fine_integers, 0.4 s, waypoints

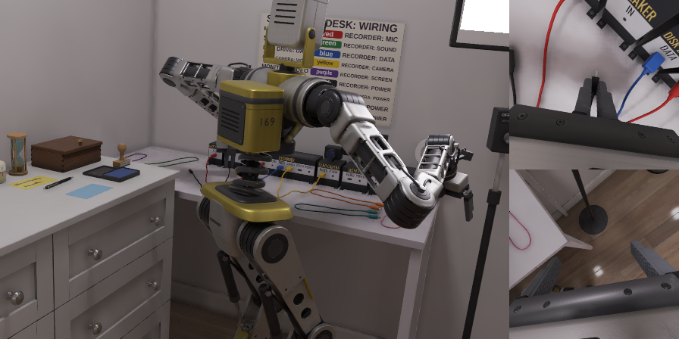R 384 -321 882, 46 8 -88, 17 -99 0, 110. L 211 567 787, 18 38 -91, 91 -42 0, 10. Base. Camera -848 -1244 1346, 53 81 -26, 85 -53 8
38432,-32133,88245,-29952,-2585,-7499,11000,21109,56723,78679,-24082,-15445,-5337,1002,0,0,0

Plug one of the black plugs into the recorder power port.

38449,-32127,88239,-29998,-2579,-7500,11000,25684,51422,82446,-25268,-13719,-5614,0,0,0,-1
